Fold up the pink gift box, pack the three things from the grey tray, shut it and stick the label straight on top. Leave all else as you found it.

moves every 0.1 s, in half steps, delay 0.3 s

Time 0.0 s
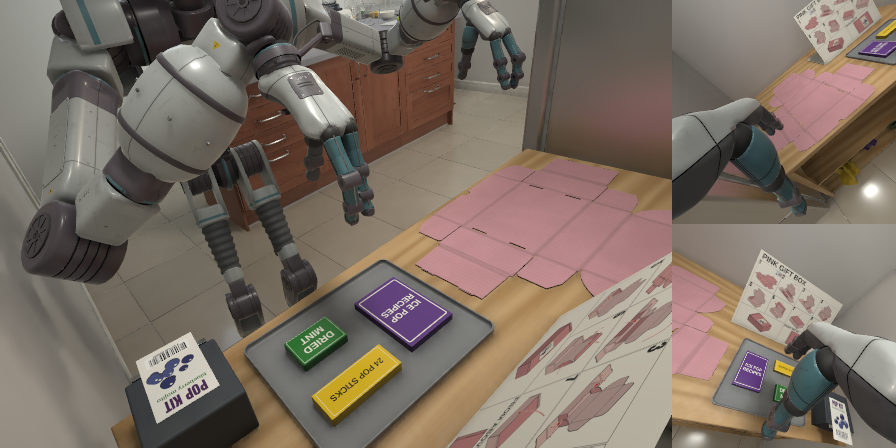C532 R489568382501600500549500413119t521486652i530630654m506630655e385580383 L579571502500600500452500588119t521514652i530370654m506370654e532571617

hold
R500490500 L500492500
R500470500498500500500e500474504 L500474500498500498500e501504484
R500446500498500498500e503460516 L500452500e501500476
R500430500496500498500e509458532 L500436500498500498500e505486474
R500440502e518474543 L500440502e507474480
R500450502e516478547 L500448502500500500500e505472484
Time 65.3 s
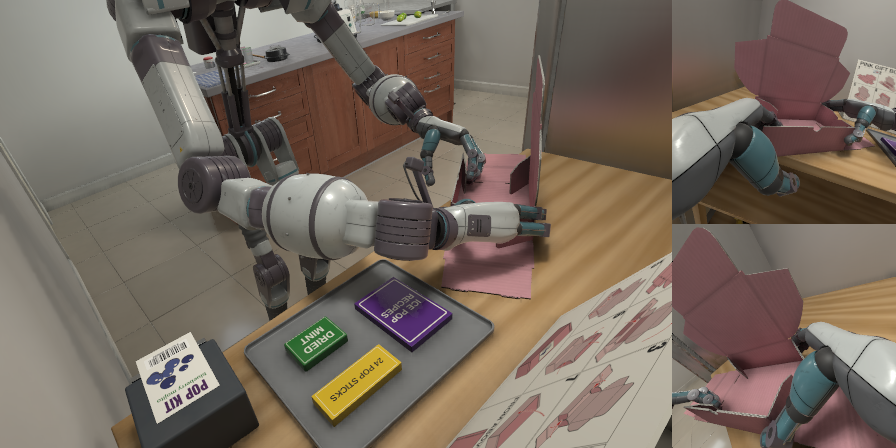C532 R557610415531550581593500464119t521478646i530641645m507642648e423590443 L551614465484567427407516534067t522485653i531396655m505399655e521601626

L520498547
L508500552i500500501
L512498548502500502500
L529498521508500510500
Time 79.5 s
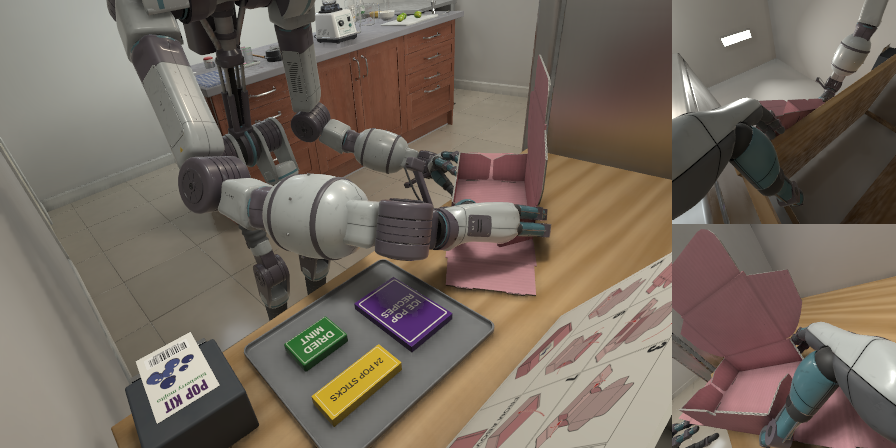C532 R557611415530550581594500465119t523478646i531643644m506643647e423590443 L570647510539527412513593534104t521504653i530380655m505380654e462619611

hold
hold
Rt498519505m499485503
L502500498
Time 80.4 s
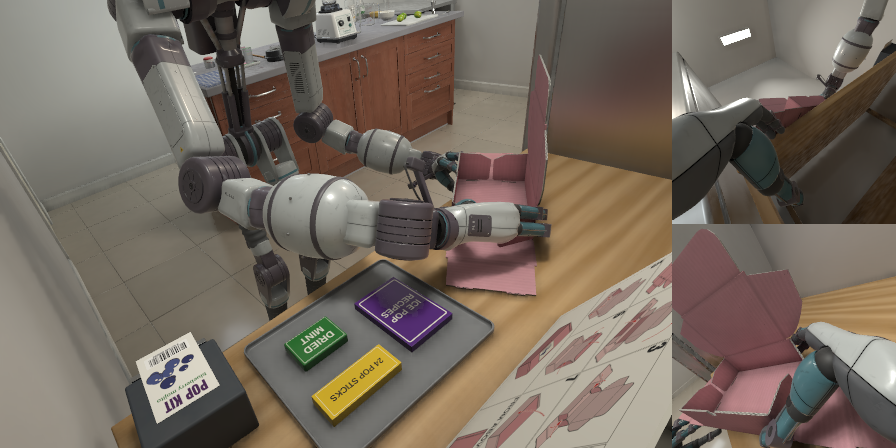C532 R557611415530550581594500465119t522478646i531643644m506643647e423590443 L572647509539528412513593535104t521504653i530380655m505380654e464619610

L498476494502492500500t500497500i500501500m500501500
L500454500504496498500t500499500i500500499m500502500
L500438504504500498500t500499500i500501500m500501500
L500438506504500498500t500494501i500504501m500503500e497490536
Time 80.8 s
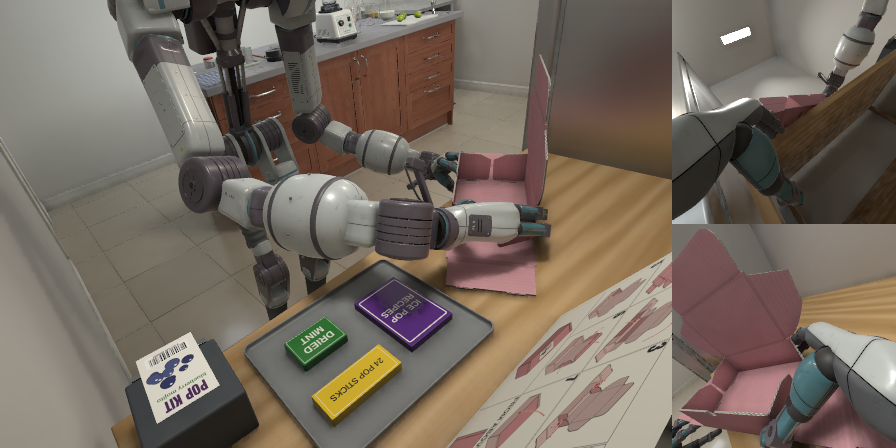C532 R557611415530550581594500465119t522478646i531643644m506643647e423590443 L571647508542528414512593536103t521504653i530380655m505380654e462620608

L502438502508502498500t500487501i500508501m500505500e508488546
L504438498510504498500t501484501i500510501m500506500e528482565
L502440494512506500500t501479500i500513501m500507500e545476578
L500440492512506500500t501484499i500511500m500507500e551474576
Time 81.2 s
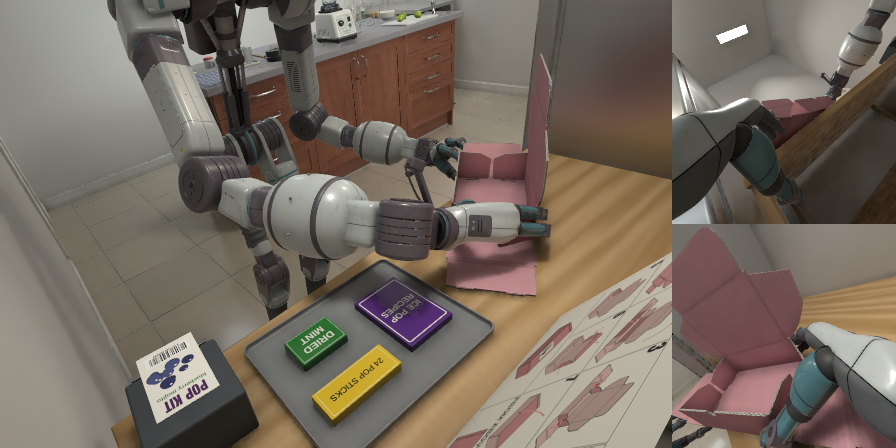C532 R557611415530550581594500465119t522478646i530643644m506643647e423590443 L572635509543530415512591539096t521500654i530383655m505383654e459618613

L500440488514508499500t500495499i500506499m500504500
L499442482514510499500t499514499i500494498m500498500
L501442478514510501500i500492499
L499444476516508501500t499506499i500500499m500502500e582462559
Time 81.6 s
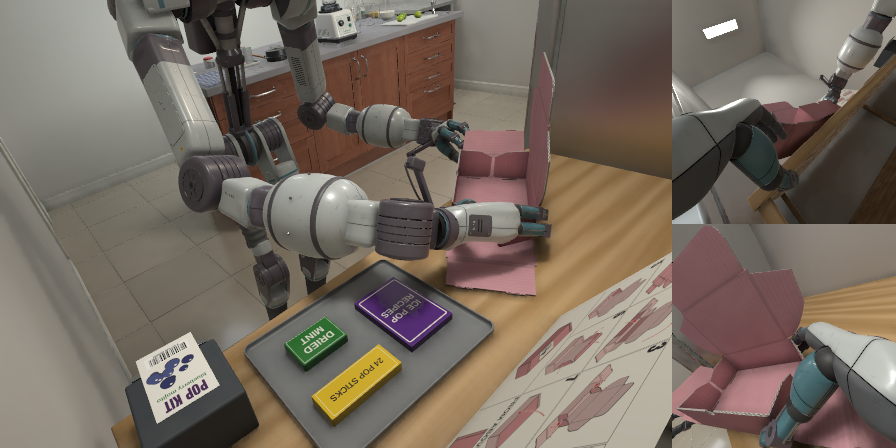C532 R558611415530550581594501465119t522478646i530644644m506643647e424590443 L572623508540538416515587546062t522478654i530398656m506393654e467614627

Rt497521506i500493503m499484504 L499446472516508501500t500502500i500501500m500501500e592456559
L495450468516510501500t500499500m500501500e602450552
L495454464516510501500i500500501m500499500e610444544
L495456462516510501500t500498500i500502500m500501500e618434540
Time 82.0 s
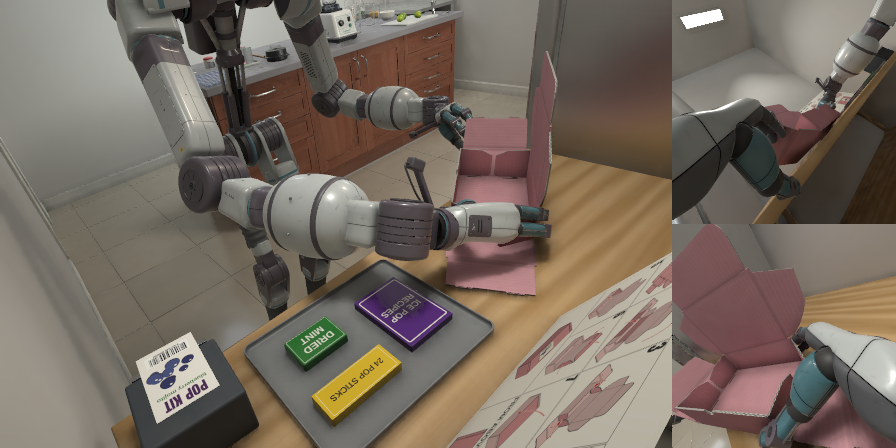C532 R557611415530550581593501465119t523478646i530644644m506643647e423590443 L572612503534547419517582555076t521490653i530394654m506394654e481608639

L495462460514508501500t500497500e619428532
L494466458514506501500t500492500i500505500m500502500e621424522
L492472458514506501500t501484499i500510499m500506499e623416514
L492472458512506502500t501482498i500511499m500507499e626408503
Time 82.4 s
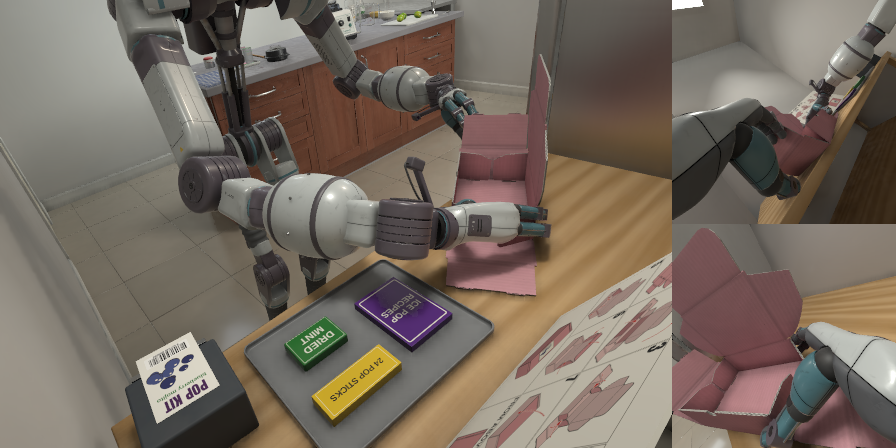C532 R557611415530550581594501465119t521478646i531643644m506643648e423590443 L571603496528557423520575563074t521490653i530395655m506395654e503596649

L492480456510506504500t501484498i500511499m500506500e616412494
Rt502520506 L492490456510506504500t499506501i500497501m501496502e603420484
L492492456510506504500m501492503
L492492458510506502500m501489503
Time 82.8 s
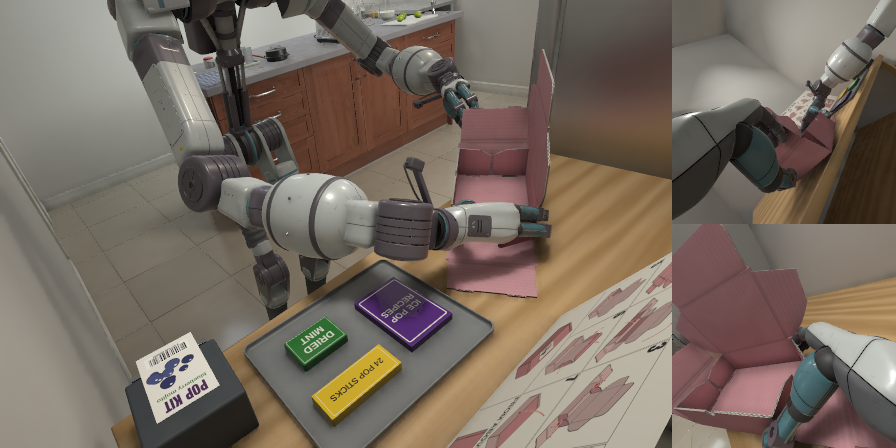C532 R557610414531550581593500464119t519478646i530645643m506644648e423589443 L569596488525563426522571567047t522473652i530406654m505407652e527580653

L490500456t500505500m501490502e587430465
L488504450e549480458
L486512448m500501499e498546452
Rt502520505 L486522444i500497500
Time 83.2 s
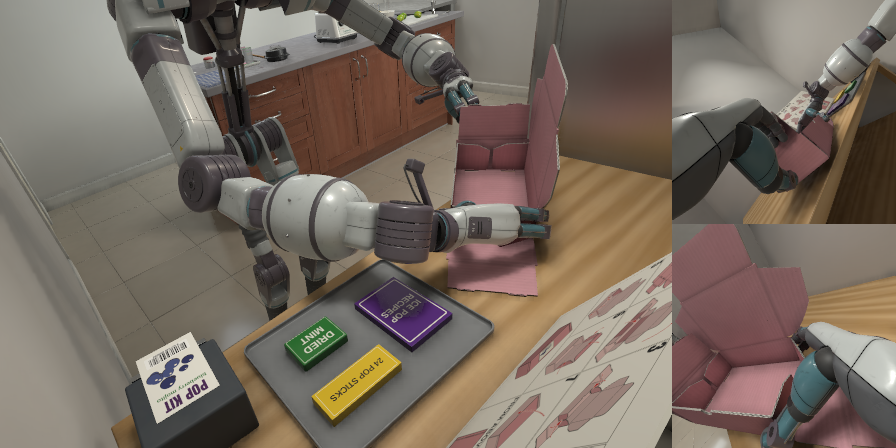C532 R557611415530550581594501465119t520478646i531644644m506643648e424590443 L566595479520567429523567570060t521481654i530403655m506400656e549563647

L490530456506500500500m499503499
Rt505520505m499484503 L499524470512500498500i501495500
L506516488512498498500
L506510496508498498500
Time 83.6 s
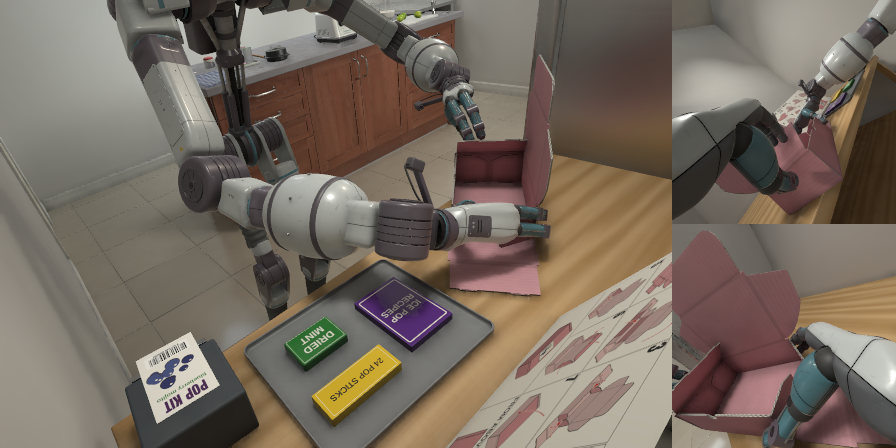C532 R557611415530550581594500465119t519479646i531644644m506643648e423590443 L564597470520568429523567571060t521482653i529404655m506400655e549570640

L502506500
hold
Li500501500
L502506498
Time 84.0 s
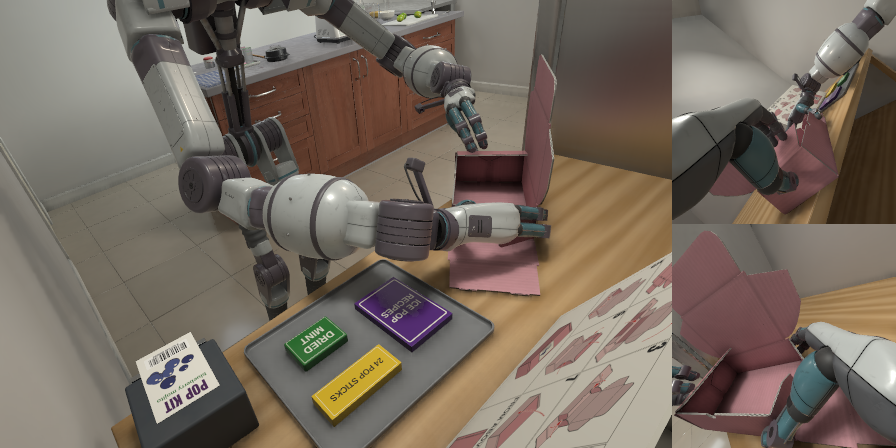C532 R557611415530550581594500465119t520479646i531644644m505642648e424590443 L564600467522572434524562575062t521482653i530400654m505401655e544579634

Rt503521506i499493502 L504514494500500500500i500502500
L506524490
L509532486502500500500i500503500
L509536486
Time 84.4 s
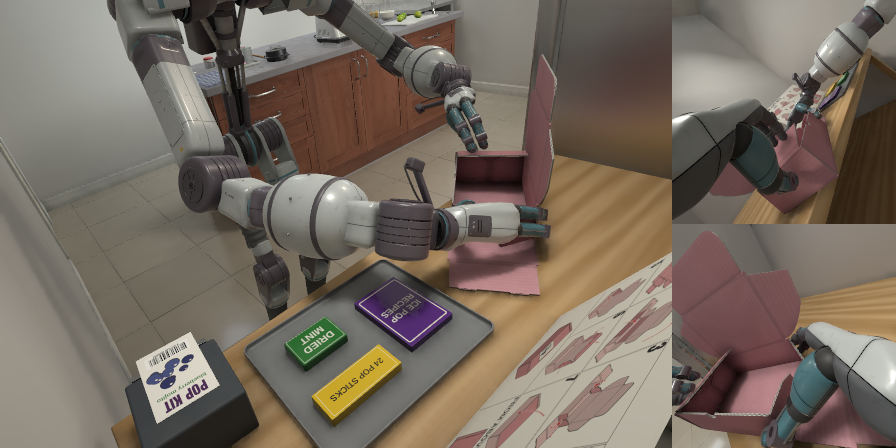C532 R557611415530550581594500465119t521479646i531644644m505642648e423590443 L564600467522572434524562575062t521482653i530400654m505401655e544579634

L514540489500500500500i500503500e512496490
L514538493t500498500i500501500m500502500e512492494
L514524493510502500500t500497500i500502500m500501500e511498486
L514504491522502497500t500494500i500504500m500502500e505512474
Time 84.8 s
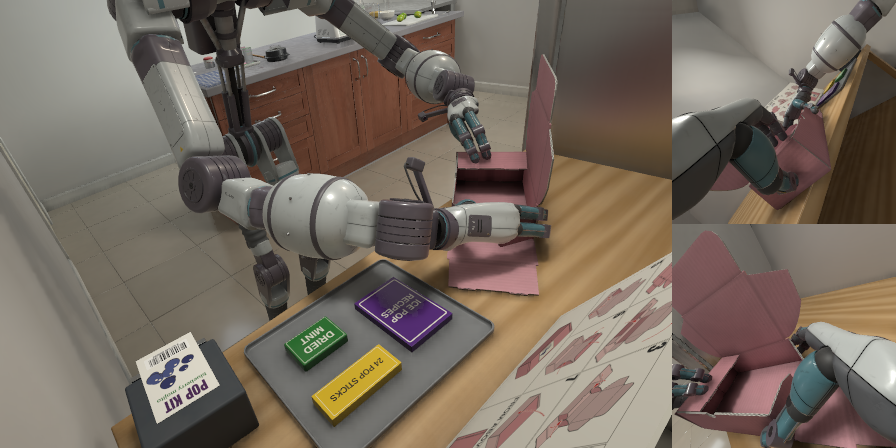C532 R557611415530550581594500465119t521478646i530643643m505642648e423590443 L566606465521572434524562575061t521482653i530401654m505401655e545579632

L514496489532502495500e505518462
L514494489536500493500t500495500i500506500m500502500e512512454
L514494489536502495500m500502500e520500453
L512500494532502497500t500496500i499506500m500503500e526492457
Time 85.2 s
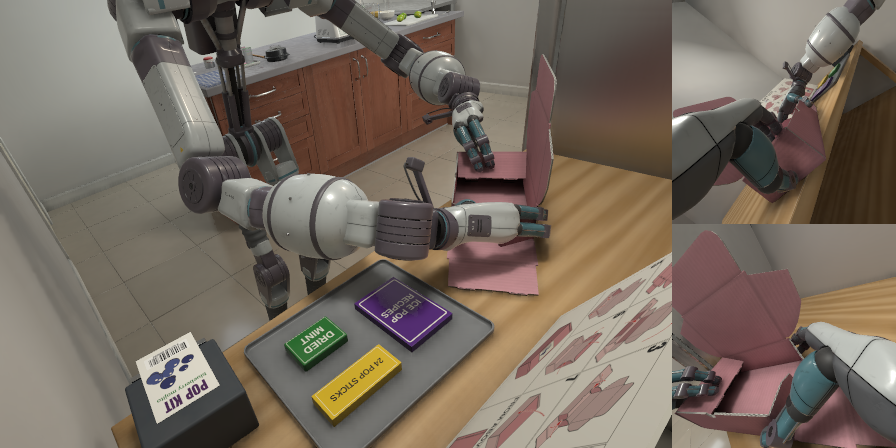C532 R557611415531550581593500464119t521478646i530644643m505642648e423590443 L568609464521577440526555579057t522479653i530400654m505403655e548578629

L512502496528502499500i499506500
L510506496526502501500t500496499m500503499
L512504496526502501500t500496499i500506499m500503499
Rt500522506i499493503m501484504 L512506496526502501500
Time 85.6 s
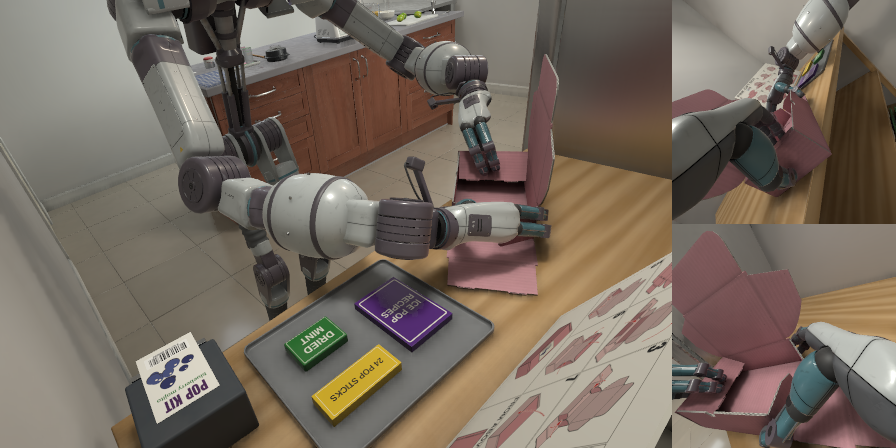C532 R557611415531550581593500464119t523478646i530644643m505642648e423590443 L570609463523589460529533590049t522474653i530404655m506406655e553578619

L510506498526500501500i500505500m500502500
L510506498524500503500t500499500i500504500
L516508497518502509500t500499500m500502500
Rt499521505 L526510495511502518500t500498500i500504500
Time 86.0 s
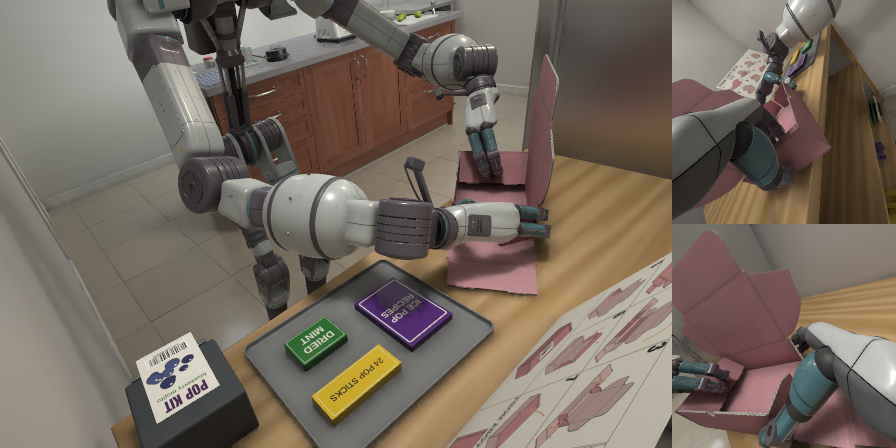C532 R557611415531551581593500464119t523478646i530644643m505643648e423590443 L572610463522594474530519593043t522471652i530407654m506409654e556576613

L530510495503502522500m500502500
L530510497501502524500t500498500
L522508499501502516500t500498500i500504500m500502501
L512504502t500497499i500504499m500502500
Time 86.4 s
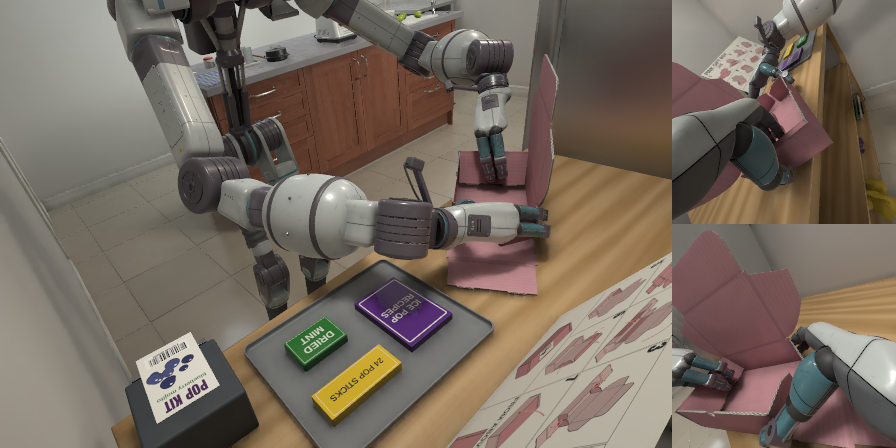C532 R557611415531551581593500464119t523479647i530644643m506643648e423590443 L575612462514598484530511595040t522469652i530409654m506410654e560575606

L504504506500500502500t500496499i500505499m500503500
Rt501518505i499494503m500485503 L502502506t500495499i500505499m500503499
Rt499507502i499497501m500494501 Li500505499m500503499
Rt500499500i500500499m500501500 Lt500496499i499506499m500503499
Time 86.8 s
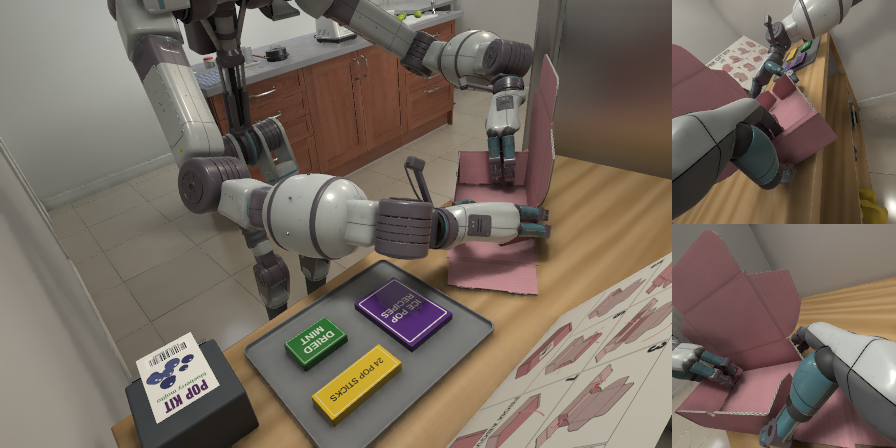C532 R557611415531551581593500464119t523479646i531644643m506643648e423590443 L578613462504599484531514594035t522467652i530412654m506412654e561574603

Rt498499500 Lt500496499i499506499m500503499
Ri500501499m500501499 L500500502t500495499i500506499m500503500
Rt501500499i500501499 Lt500495500i500506499m500503500
Rt504499499i500503498m500501498 Lt500495499i500506499m500503500
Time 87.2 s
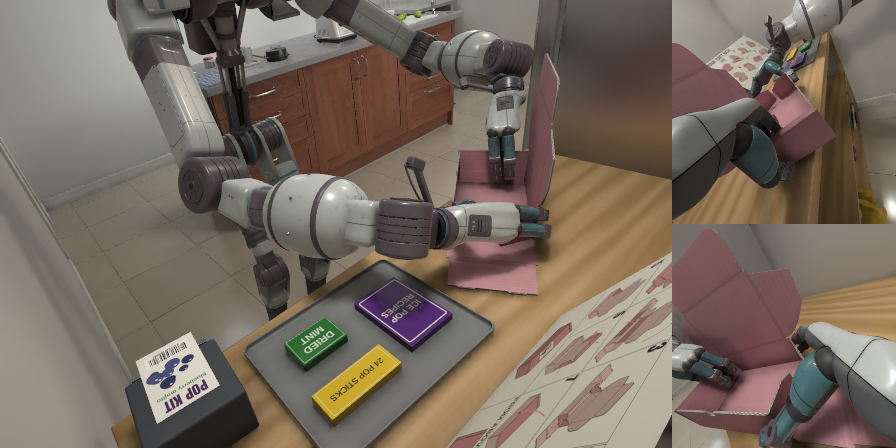C532 R557611415530550581593501464119t523477646i531645642m506645647e423590443 L578613463504599484530514594026t522462651i530416654m506415653e561574604

Rt501493496i500507495m500506494 Lt500494499i500507499m500504500
Rt496488491i499511491m500509490 Lt500497500i500505500
Rt495490491i499511490 Lt500497500
Rt497497494i499508492m500504497 Lt500496499i500504499m500502499
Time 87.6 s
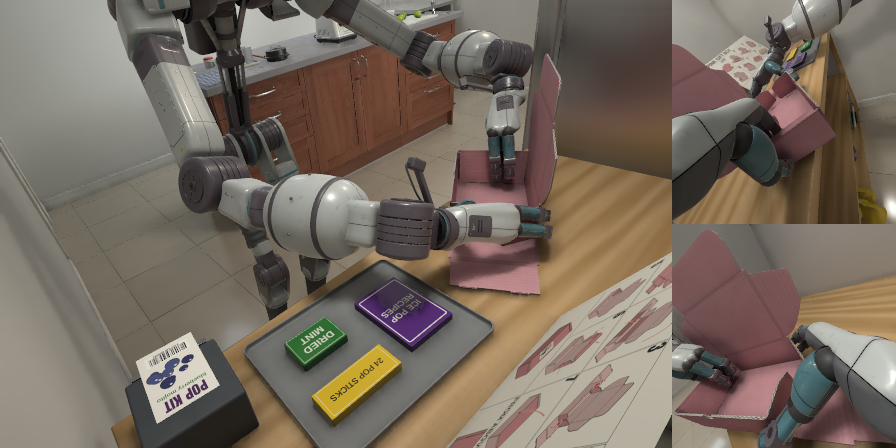C532 R557611415530550581594501465119t525474644i531649640m506646646e423590443 L578613463504599484530514594020t522458651i530419653m506418653e561574604

Rt500501496i500501499m500500501 Lt501494499i500505499m500503500
Rt501500498i500496504 Li500504499
Ri500494506 Lt501492498i500504499
Rt503498498i500495505 Lt501491498i500504499m500502500
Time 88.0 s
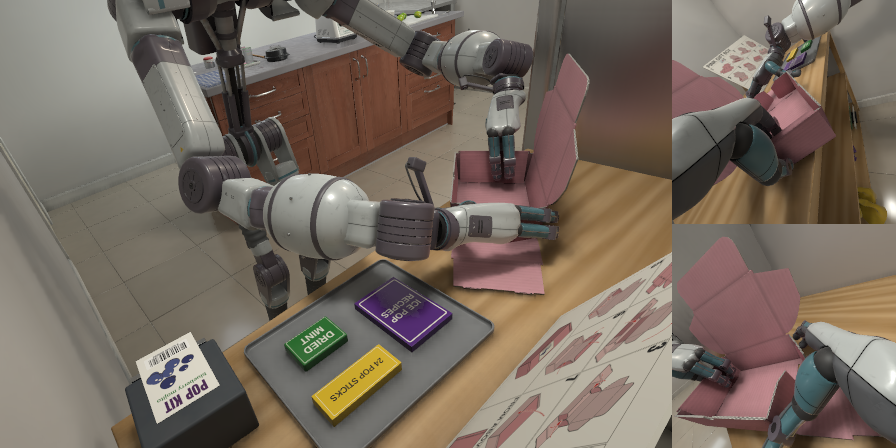C532 R557611415530550581594501465119t519463635i530661629m506655637e424590443 L578613463504599484530514594017t522458651i530421654m506421653e561574604

Rt503496497i500499501 Lt501490497i500506498m500503499
Rt503500501i500498501m500498501 Li500506499
Rm500497501
Rt501503503 Lt502490497m500502499
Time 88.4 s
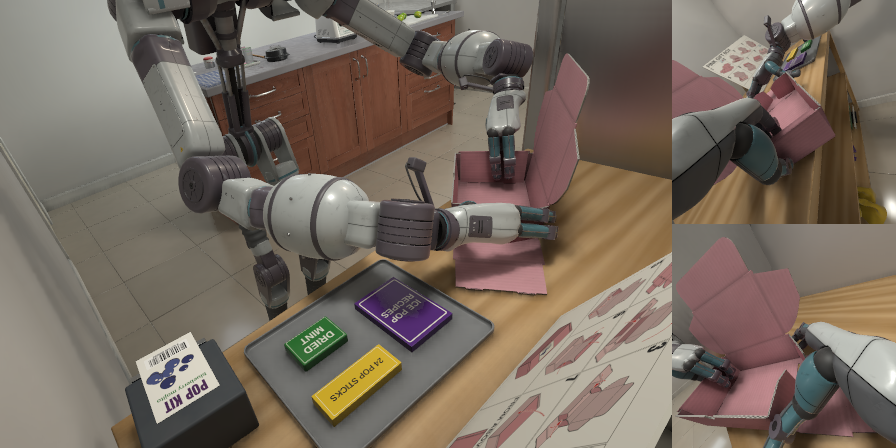C532 R557611415530550581594501465119t519463635i530656635m506654639e424590442 L578613463504599484530514594013t522457652i530423653m506423653e561574604

Rt501503503m500498501 L500500500t502485495i499507498m500503499
Ri500497502 L500500502t502483494i499508497m500504499
Rm500499501 L500500504t503481493i500510496m501504499
Ri500496503m500499501 L500500502t503481494i500510497m501505499
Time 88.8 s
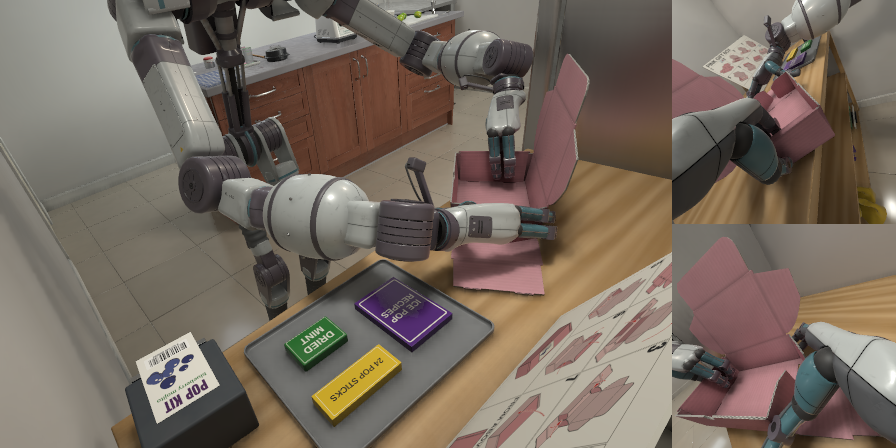C532 R557611415530550581594501465119t520463635i530655635m506651639e424590443 L578613463504599484530514594010t522456651i530426653m506425653e561574604

Rt501502501 L500500502
Rm500499501 Lt503482493
Rt501501501 Lt503482493i500512496m500506498
Rt501501500i500498501
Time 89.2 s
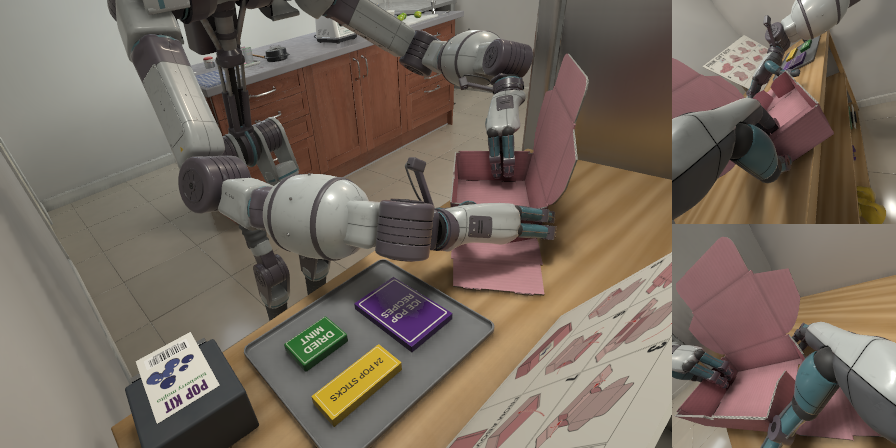C532 R557611415530550581594501465119t520464637i529654636m506650641e424590443 L578614464504599484530514594004t522452651i530427653m506427653e561574605

Rt501500500m500501500 Lt503481493i500513496m500507498
Ri500499501
Rt501500500
hold
Lt503479491i499512495
Ri500499500
Rt501500500
R494496490
R478484459
R456470442498498500500t501502501i500498501m500502498e475478465
R431458461494496496500t501504503i500497502m500501499e445494472
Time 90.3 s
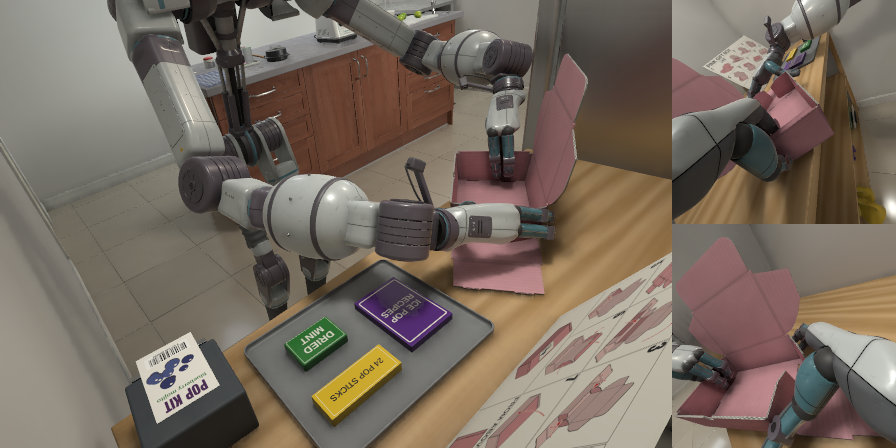C532 R557611415530550581594501465119t520463635i529655635m506650641e423590442 L578613464504599484530514594004t522452651i530428653m506427654e561574605

R422452495490490490500t501499501i501500500m500500501e431512486 Lt503481493i500512496
R438450512483484485500t500501503i501498503m500499501 Lt503488496i500508498m500504499
R463448515479478481500t500502503i500497504m500497503
R479448515475474479500t500504503i500496504 Li499508497m500504498
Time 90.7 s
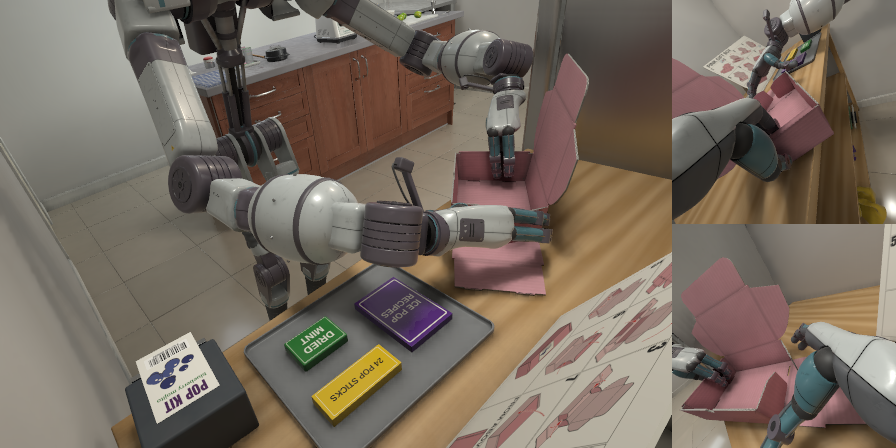C532 R550606407529551581594500466119t521464636i529653636m506651640e418587438 L578614464504599484530514594004t522451651i530427654m506427654e561574605

R480450513475474479500t500503502i500494505m500496503 Lt502485495i499510497m500506498
R480450511475476479500t500502501m500497502
R478448511475476479500i500494504m500495503 Lt503483494
R478450513477476479500t500501501 Li500510496
